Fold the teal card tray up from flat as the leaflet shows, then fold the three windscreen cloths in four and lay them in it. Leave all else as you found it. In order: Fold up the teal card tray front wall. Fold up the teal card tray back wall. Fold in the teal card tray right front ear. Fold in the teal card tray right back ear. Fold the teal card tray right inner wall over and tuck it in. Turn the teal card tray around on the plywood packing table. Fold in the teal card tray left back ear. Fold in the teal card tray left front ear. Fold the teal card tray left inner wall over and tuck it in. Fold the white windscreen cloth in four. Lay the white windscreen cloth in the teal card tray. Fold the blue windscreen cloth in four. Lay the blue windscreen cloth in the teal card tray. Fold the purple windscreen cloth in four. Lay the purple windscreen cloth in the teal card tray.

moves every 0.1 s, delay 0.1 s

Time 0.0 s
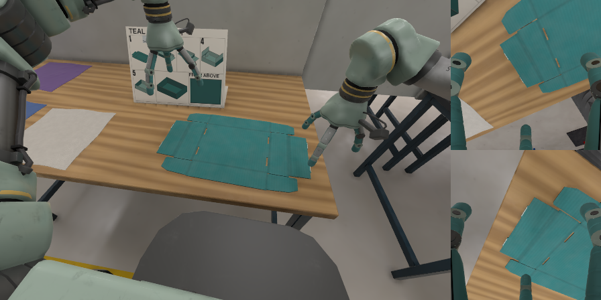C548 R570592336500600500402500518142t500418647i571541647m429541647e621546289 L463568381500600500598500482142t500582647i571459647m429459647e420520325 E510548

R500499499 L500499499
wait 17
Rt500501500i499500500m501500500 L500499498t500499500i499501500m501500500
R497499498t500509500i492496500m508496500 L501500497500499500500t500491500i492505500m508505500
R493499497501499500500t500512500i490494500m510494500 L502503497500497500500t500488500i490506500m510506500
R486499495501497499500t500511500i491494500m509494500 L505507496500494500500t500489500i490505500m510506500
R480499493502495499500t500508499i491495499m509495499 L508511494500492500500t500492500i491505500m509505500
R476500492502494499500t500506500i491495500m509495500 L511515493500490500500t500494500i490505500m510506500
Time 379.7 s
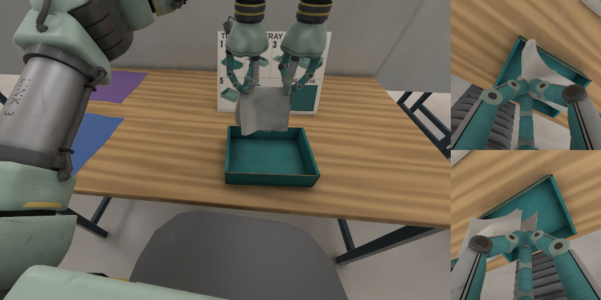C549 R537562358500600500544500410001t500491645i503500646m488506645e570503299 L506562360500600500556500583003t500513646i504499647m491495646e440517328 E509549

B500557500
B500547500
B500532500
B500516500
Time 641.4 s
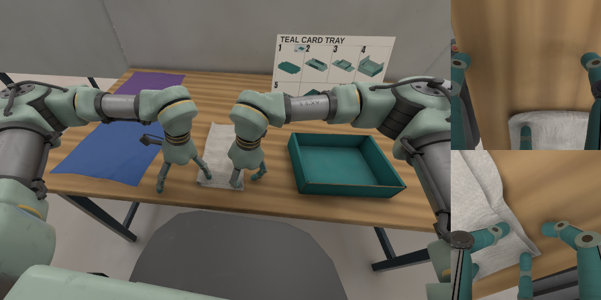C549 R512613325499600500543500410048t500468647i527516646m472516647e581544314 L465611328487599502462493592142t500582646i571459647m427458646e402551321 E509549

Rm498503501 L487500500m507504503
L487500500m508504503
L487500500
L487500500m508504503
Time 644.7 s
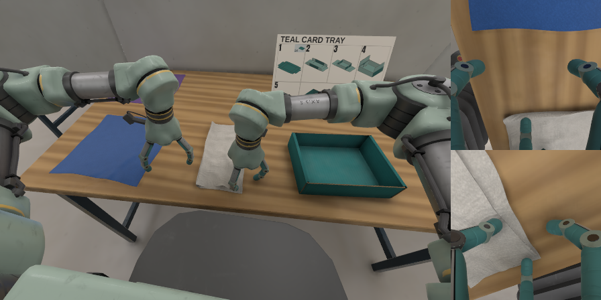C549 R512611324500600500543500410067t500458646i533519647m462524647e581542313 L457600334488599502474495596110t500565647i554469647m446469647e396543317 E509549

R501492500t500517496i480488493m524485493 L511498498498516498500t500493500i490506500m510506500
R501494500t500501500i499499500m501498500 L512499498498516498500t500492500i490506500m510505500
R501495501500501500500i509505503m493503502 L512499497499516498500t500492500i490506500m510506500
R501495501t500492502 L513500497499515497500t500492500i490506500m510506500
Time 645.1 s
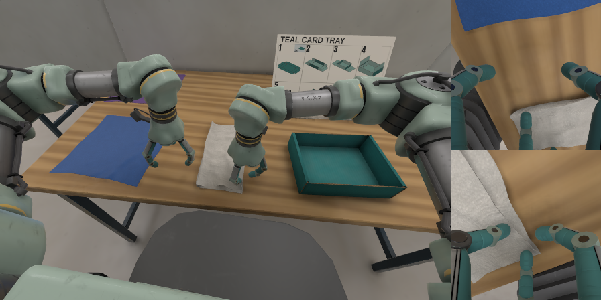C549 R513610325500600500543500410049t500464646i525514645m472516646e581541313 L460600334490600501490498599086t500556647i542476647m458476647e398542318 E509549

R501495501m495503501 L514500496499515497500t500492500i491505500m509505500
R501495502i503502500 L515500497499515497500t500492500i496503500m505503500
R501496502 L515501497499516498500t500489500i497502500m503502500
R502497503 L514501497499516498500t500498500i496502499m504502499
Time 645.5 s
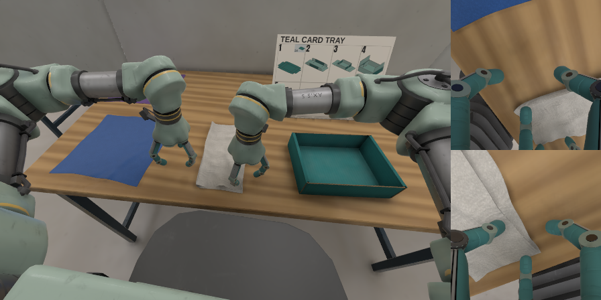C549 R513608325500600500542500409060t500462646i533519647m467519647e581540313 L464600333494600502505499600068t500546647i535480647m466480647e400542319 E509549

R502497503 L514501497499516498500t500493499i488507497m512507497
R502497503500501500500 L514501497499516498500t500495500i499500500m500500499
R501497502 L514502496499515498500t500491499i493504498m507504498
R501497502 L513502496499515498500t500498500i506497501m494497501
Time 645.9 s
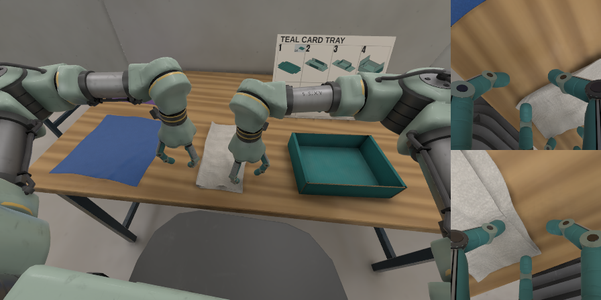C549 R513608327500600500542500409061t500462646i533519647m467519647e581540313 L469601332496600501522500598054t500538646i529483646m471483645e402543321 E509549

L512503497499515498500
L511503497499515498500
L511503497499514498500
L510505497499513499500
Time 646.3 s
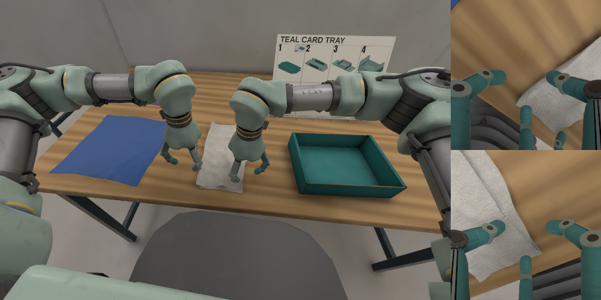C549 R513608327500600500542499409061t500462646i533519647m467519647e581540313 L472602332498600501537500593060t500538646i533481646m467481646e404543322 E509549

L509506497499511499500
R501500499 L509508498500511499500
L508510498500510499500
R501501499 L508511498500510499500
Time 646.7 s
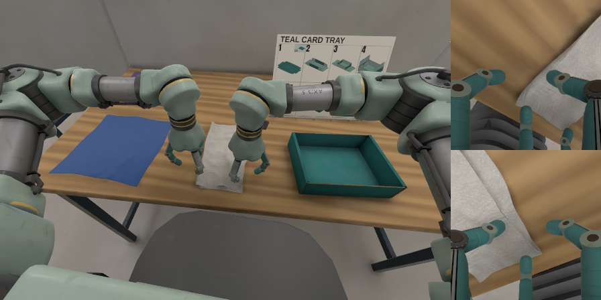C549 R513608327500600500542500409061t500462646i533519647m467519647e581540313 L475605331499600500548500588060t500538646i533481646m467481646e406544323 E509549

L507511497500510499500
L506509498500508499500
R500500499 L504507498500506500500
hold
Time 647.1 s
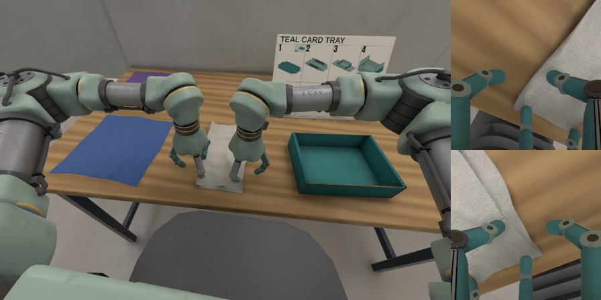C549 R513608327500600500542500409061t500462646i533519647m467519647e581540313 L476608331500600500555500583061t500538646i533481646m467481646e407546324 E509549

hold
hold
hold
R501501499501499500500 L501500499
R500502499501498500500 L500502499500501500500
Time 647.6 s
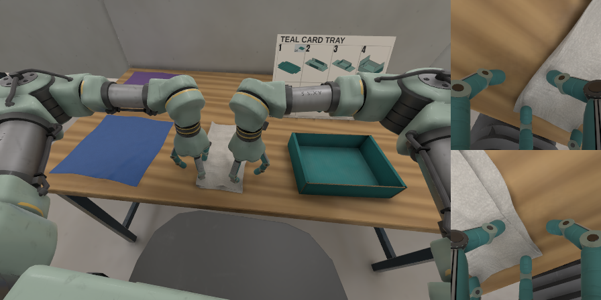C549 R513608327500600500542500409061t500462646i533519647m467519647e581540313 L476609331500600500556500583061t500538646i533481646m467481646e407547324 E509549

R500505499500496500500 L500505499
R499508499500494500500 L500507499500502500500
R500510499 L500509499
R500510499500496500500 L500510499
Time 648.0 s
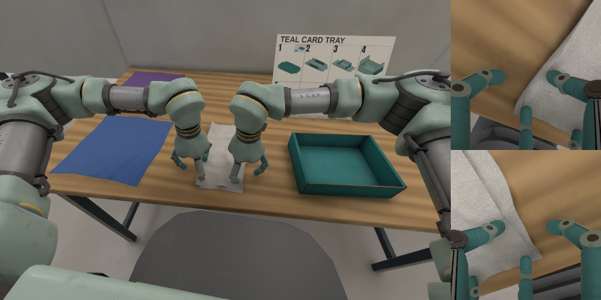C549 R513611327500600500546500411061t500462646i533519647m467519647e580541314 L476611331500600500558500582061t500538646i533481646m467481646e407548324 E509549

R500509499 L500509498
R500506499 L501507498
R500504499
L501502499t500500501
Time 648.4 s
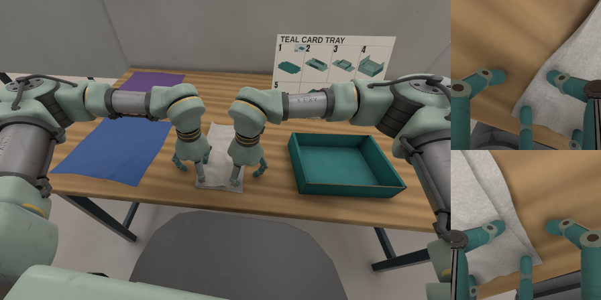C549 R512613327500600500547500412060t500462646i533519647m468519646e580543314 L476613331500600500558500581060t500539646i533481646m467482646e407549324 E509549

Lm499499501
Rm498500501
Rt500500501 L500502499
Lm498499501
Rt500503501i496498500m502498501 L500502499t500496500i497502500m502502501
R501502501t500505500m503497501 L501502500t500495500i496502500m503502501
R500502502t500506500i496497500m504497500 L501502501t500495500
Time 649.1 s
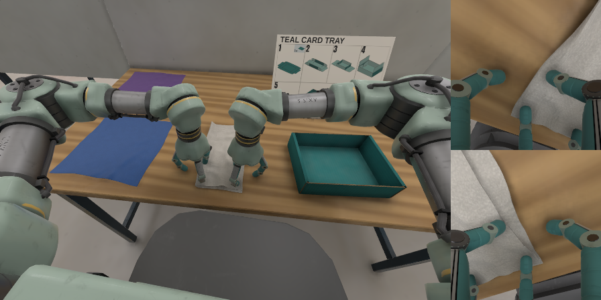C549 R512613328500600500548500412058t500463647i532518647m468519646e580543314 L477613331500600500558500581058t500537647i532482646m468481646e407550324 E509549

R500502503t500506500i496497500m504497500 L502502502t500495500i496502500m504503500
R499502504t500506500i496497500m504497500 L502502503t500495500i496502500
R499502503t500506500i495498500m504497500 L502502503t500495500m504503500
R499502503t500506500i495498500 L502502503t500495500i496502501
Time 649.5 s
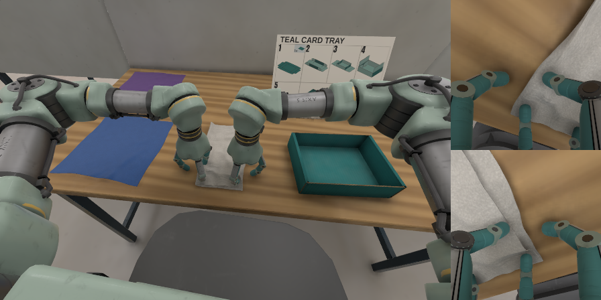C549 R512613329500600500548500412047t500469647i527515647m472517646e580543314 L477613332500600500558500581049t500531647i528484646m471482646e408549324 E509549

R500502503t500506500i495498500m503497500 L502502503t500495500m503503501
R500502503t500506500i496497500m503497501 L502502504t500495500i496502500m503503501
R500502503t500506500i496497500m503497501 L502502504t500495500i495503500m503503501
R500502503t500506499i496497500m504498500 L502502504t500495500i495503500m504503500
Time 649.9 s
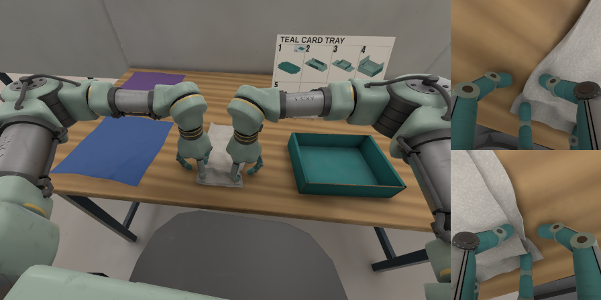C549 R511613330500600500548500412037t500475647i522512647m475515646e579543314 L478613333500600500558500581040t500526647i524486647m475484646e408549325 E509549

R499502504t500506499i495498500m504497500 L502502503t500495500i495503500m504503500
R499502504t500506500i495498500m504497500 L502502503t500495500i495503500m504503500
R499502504t500505500i495498500m504497500 L502502503t500495500i495503499m503503500
R499502503t500505500i495497500m503497500 L502502503t500495500i495503500m503503501
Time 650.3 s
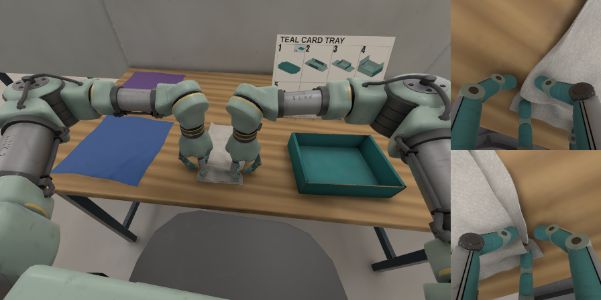C549 R511613331500600500548500412025t500482647i516510647m480513646e578543315 L479613335500600500558500581028t500520647i518490647m479487646e409549325 E509549

R500502503t500505500i495497500m503497500 L502502503t500495500i495503500m503503501
R500502503t500505500i495497500m503497500 L502502503t500495500i496502500m503503500
R500502503t500505500i495497500m503497501 L502502504t500495500i495503500m504504500
R499502503t500505500i495496499m503497500 L502502504t500495500i495503500
